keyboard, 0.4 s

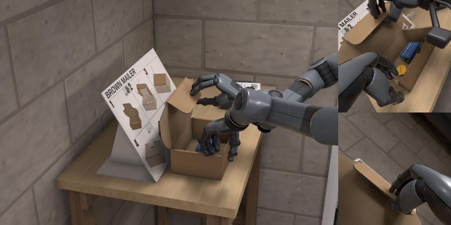R 74 576 1361, -87 42 27, -42 -90 4, 16, tips 17 30 124, 25 62 125, 6 65 126, -13 55 121. L 134 677 1194, 2 100 6, 67 3 -74, 41, tips 17 -18 124, 26 -76 125, 6 -76 124, -15 -77 121. Base. Camera 773, -1 42 91, 100 2 0

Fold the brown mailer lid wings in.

R> d15 r23 s3 k4 l13 z16 thumb 0 -7 1 index 1 10 -1 middle 0 9 -1 ring -1 9 0
